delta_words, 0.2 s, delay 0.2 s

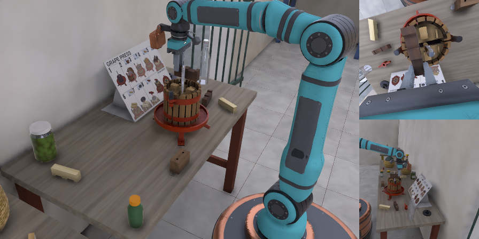R 17 573 1262, 0 100 1, -48 1 -88, 23. Camera 837, 2 55 84, 100 -4 0

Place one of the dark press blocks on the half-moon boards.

R left 3 down 20 near 5 tipaway 0 close 23
